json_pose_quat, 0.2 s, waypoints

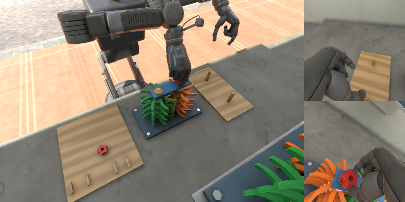R 578 64 200, 0 1 -100, 98 -20 0, 11, tips 11 29 123, 16 64 125, 7 45 63, -10 43 56, -22 42 51. L 486 352 234, 29 -41 -87, -81 -58 0, 33, tips 15 -14 124, 15 -80 125, 7 -43 74, -10 -40 66, -21 -39 60. Base. Camera 905 -223 626, -54 26 -80, 46 89 -1
{"right": {"position": [0.578, 0.064, 0.200], "rotation": [0.002, -0.775, -0.632, -0.003], "gripper": 0.011, "thumb": [0.011, 0.029, 0.123], "index": [0.016, 0.064, 0.125], "middle": [0.007, 0.045, 0.063], "ring": [-0.010, 0.043, 0.056], "little": [-0.022, 0.042, 0.051]}, "left": {"position": [0.486, 0.352, 0.234], "rotation": [0.119, 0.859, -0.442, 0.230], "gripper": 0.033, "thumb": [0.015, -0.014, 0.124], "index": [0.015, -0.080, 0.125], "middle": [0.007, -0.043, 0.074], "ring": [-0.010, -0.040, 0.066], "little": [-0.021, -0.039, 0.060]}, "base": [0.000, 0.000, 0.000]}

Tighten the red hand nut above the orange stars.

{"right": {"position": [0.576, 0.064, 0.201], "rotation": [0.001, -0.834, -0.552, 0.002], "gripper": 0.000, "thumb": [0.020, 0.065, 0.107], "index": [0.023, 0.026, 0.105], "little": [-0.021, 0.041, 0.051]}, "left": {"rotation": [0.120, 0.858, -0.442, 0.231], "gripper": 0.034}, "base": [0.000, 0.000, 0.001]}
